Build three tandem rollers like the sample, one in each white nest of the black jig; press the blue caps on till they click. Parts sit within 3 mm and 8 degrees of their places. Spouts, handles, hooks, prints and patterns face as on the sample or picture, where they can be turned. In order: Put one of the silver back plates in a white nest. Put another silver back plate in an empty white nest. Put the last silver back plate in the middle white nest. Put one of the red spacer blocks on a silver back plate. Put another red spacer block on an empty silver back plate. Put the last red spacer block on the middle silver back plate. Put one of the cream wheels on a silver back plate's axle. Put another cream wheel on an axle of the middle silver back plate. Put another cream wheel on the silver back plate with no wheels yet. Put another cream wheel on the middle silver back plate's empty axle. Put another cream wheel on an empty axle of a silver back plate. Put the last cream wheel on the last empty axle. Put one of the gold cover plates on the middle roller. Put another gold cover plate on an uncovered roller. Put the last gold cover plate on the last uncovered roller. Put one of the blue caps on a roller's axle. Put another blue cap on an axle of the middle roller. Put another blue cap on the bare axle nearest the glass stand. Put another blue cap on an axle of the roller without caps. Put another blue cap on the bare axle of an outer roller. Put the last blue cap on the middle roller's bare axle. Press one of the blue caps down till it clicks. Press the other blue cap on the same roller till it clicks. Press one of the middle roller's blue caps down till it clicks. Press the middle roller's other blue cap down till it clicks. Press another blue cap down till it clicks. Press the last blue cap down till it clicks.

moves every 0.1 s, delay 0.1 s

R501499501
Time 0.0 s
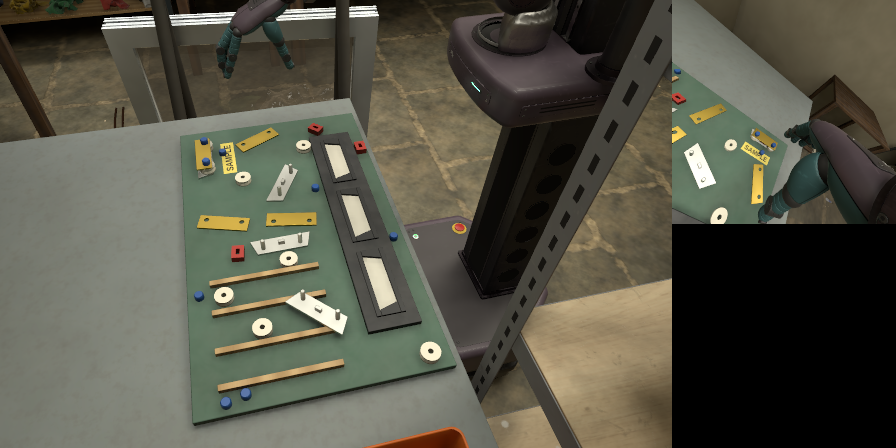C548 R465629460500600500403500477096t515488623i521606624m504606625r487607622l472604602e551514485

B498504500
B493515500
B486530499
B480543499
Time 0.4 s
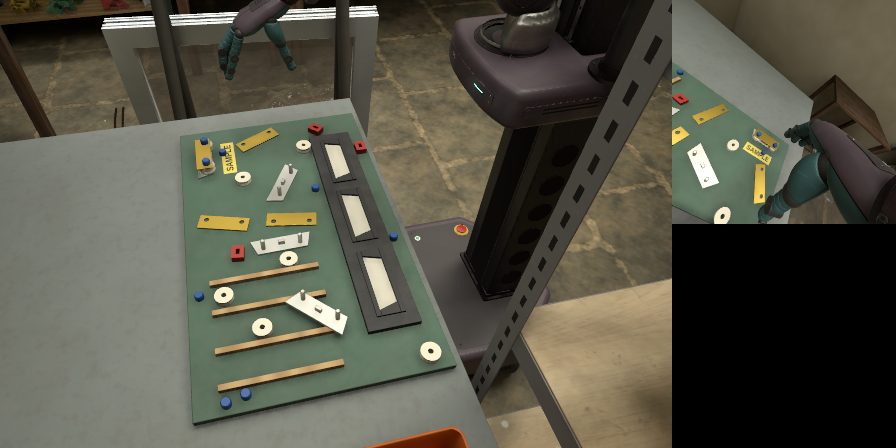C548 R466629459501600500403500477096t515488623i521606624m504606625r487607622l472604602e553514483

B476550499
B475553499
B477550498
B481542498
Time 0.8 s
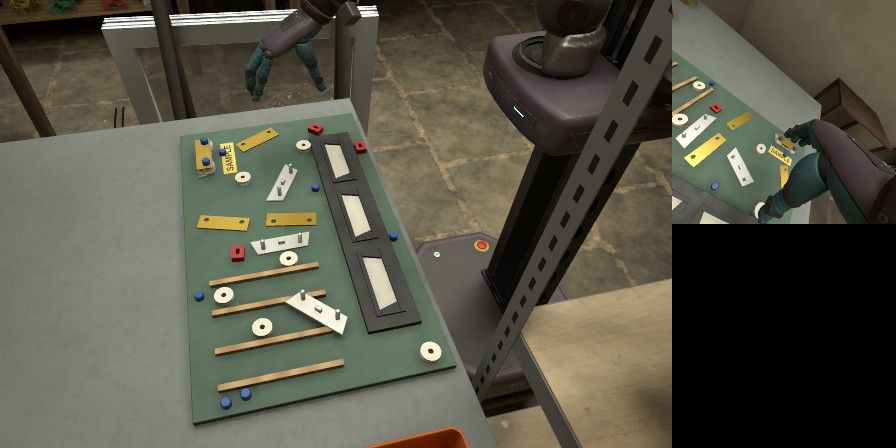C548 R482629440500600500403500477096t515488623i521606624m504606625r487607622l472604602e567514466

B486529499
B493514500
hold
hold
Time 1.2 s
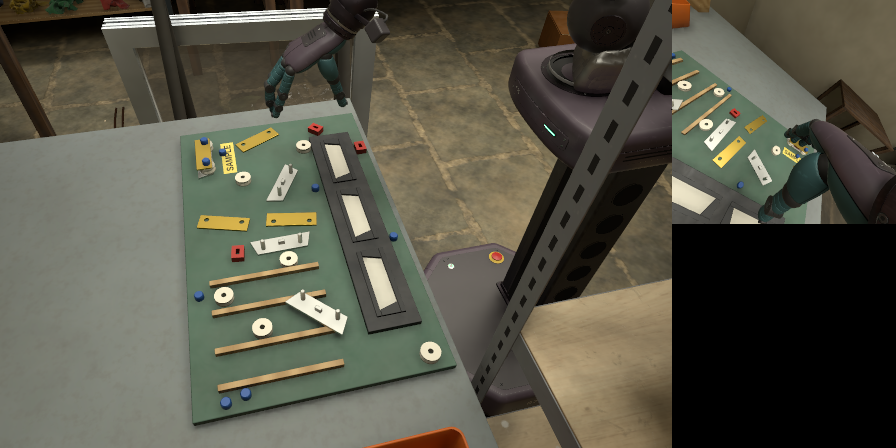C548 R490629430500600501403500478096t515488623i521606624m504606625r487607622l472604602e576514455

hold
hold
hold
hold
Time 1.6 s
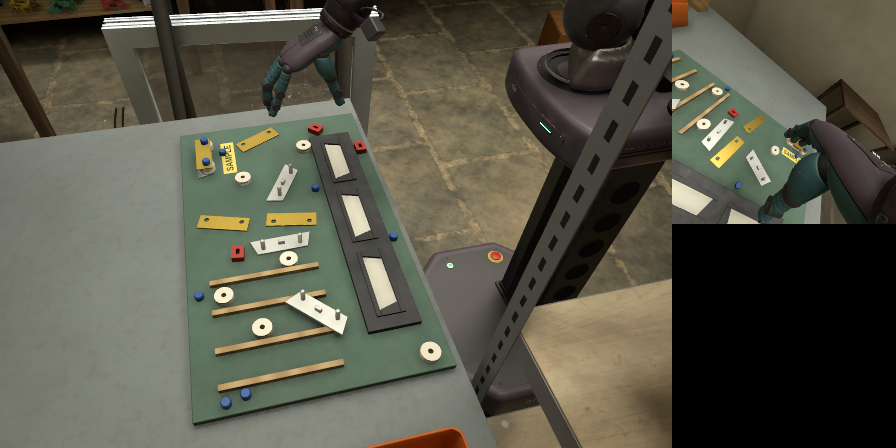C548 R489629431500600500403500478096t515488623i521606624m504606625r487607622l472604602e575514455

hold
hold
R501502500
R501507500e500508500
R501515500e500516500
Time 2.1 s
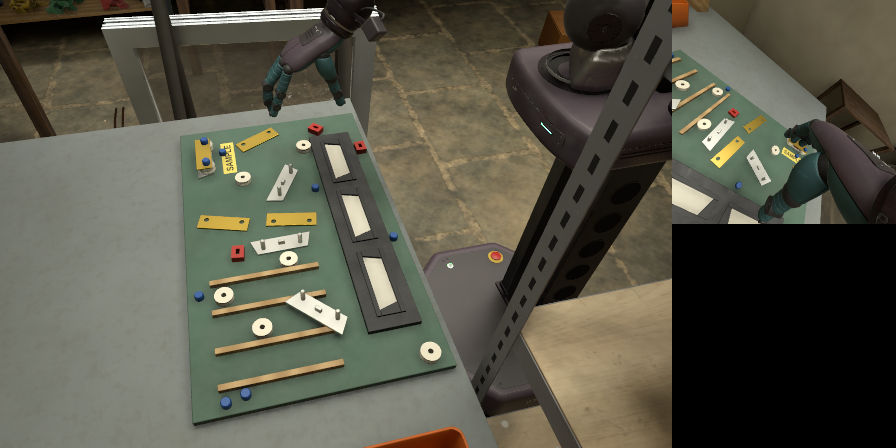C548 R489629431500600500403500478096t515488623i521606624m504606625r487607622l472604602e575514455

R501524501e500524500
R501530501e498528499
R501532501e497530499
R501532500e497530500
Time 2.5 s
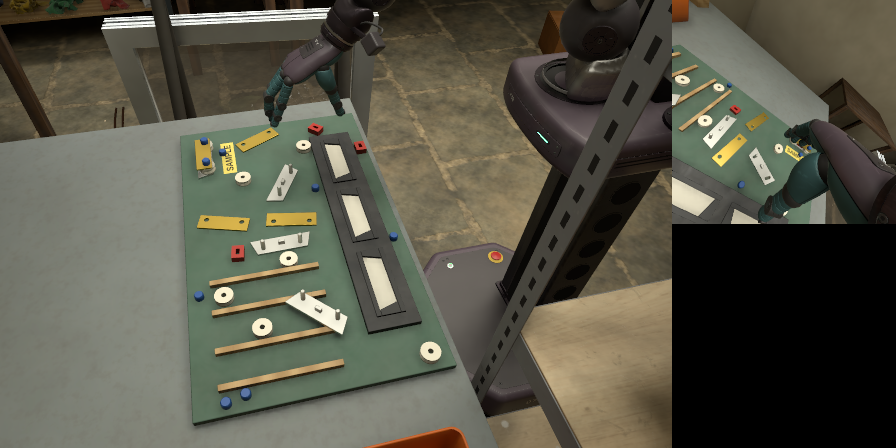C548 R489634431500600500403500478096t515488623i521606624m504606625r487607622l472604602e575520455

R501530500e499529500
R502528500e500529500
R501527501e501528500
R501527501e500528500
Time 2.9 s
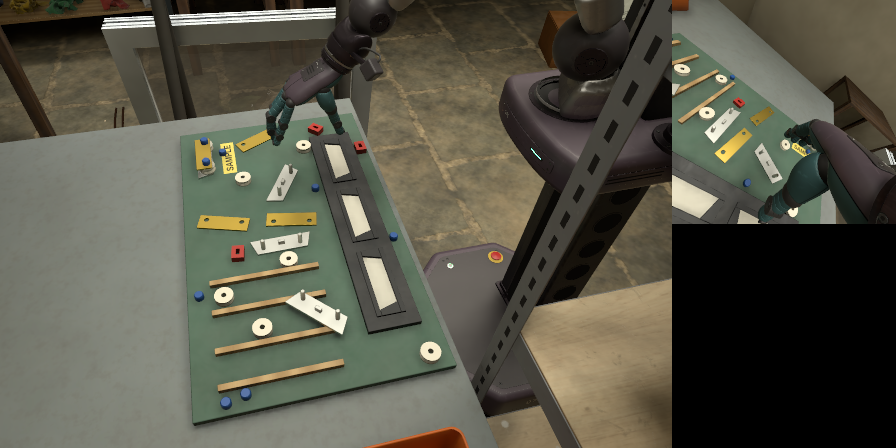C548 R489645431500600500403500478096t515488623i521606624m504606625r487607622l472604602e574530455

R501526501e500528500
R501527500e500528500
R501527500e500528500
R501526500e501528500
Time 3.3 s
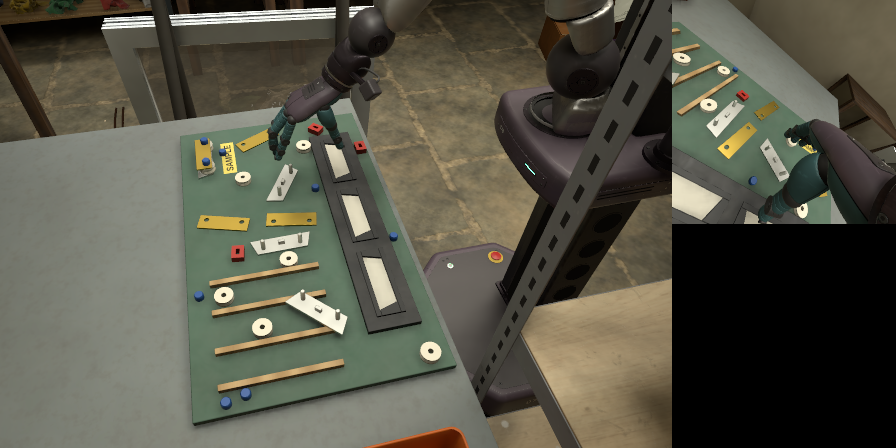C548 R489655431500600500403500478096t515488623i521606624m504606625r487607622l472604602e574539455

R501520500e505526501
hold
hold
R501501501
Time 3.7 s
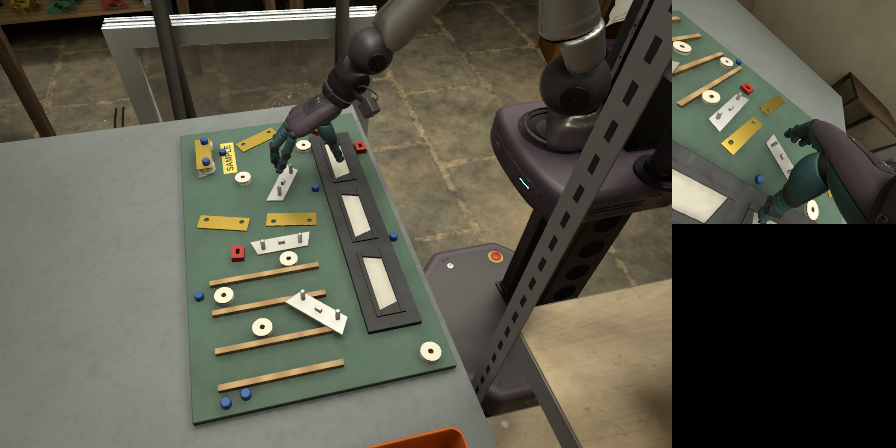C548 R489662431500600500403500478096t515488623i521606624m504606625r487607622l472604602e575547455

hold
hold
hold
hold
